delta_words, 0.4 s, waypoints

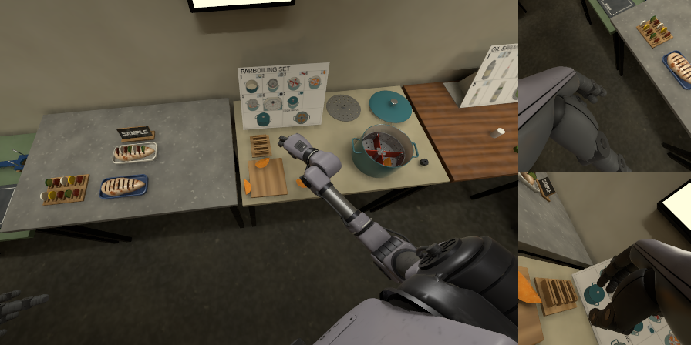R 112 754 446, -15 86 49, -72 -43 54, 31, tips 15 24 124, 23 70 125, 5 70 126, -11 40 66, -27 38 59. L -468 487 -63, 40 86 32, 90 -44 6, 96, tips 15 12 123, 26 -105 124, 5 -106 125, -16 -106 122, -40 -102 103. Base. Head -35 66. Camera 933, 0 91 41, 100 0 0

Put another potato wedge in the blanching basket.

R left 55 down 40 away 2 tipnear 15 cw 19 tipleft 1 open 18t500491500i501510500m500510500r500500500l500500499 L right 0t500500500i500500500m500500500 B500500500
